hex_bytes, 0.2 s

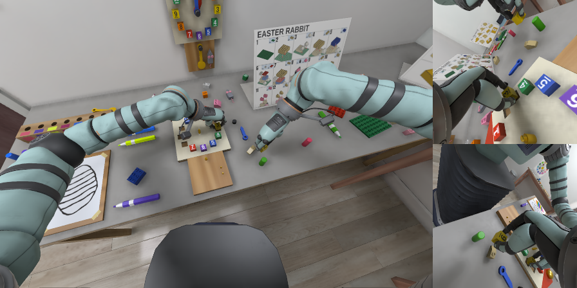R 145 390 216, 1 100 1, -84 1 -55, 9, tips 13 25 104, 13 54 105, 5 38 53. L 5 437 331, 13 97 19, -95 18 -24, 8, tips 13 -25 104, 13 -54 105, 6 -37 53. Base. Head 0 45. Camera 1236, 0 87 50, 100 0 0

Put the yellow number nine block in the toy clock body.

800800800800800800FFF80080080080080080080080080080F813825800800800FFF800800800800800800800800800800800800800800
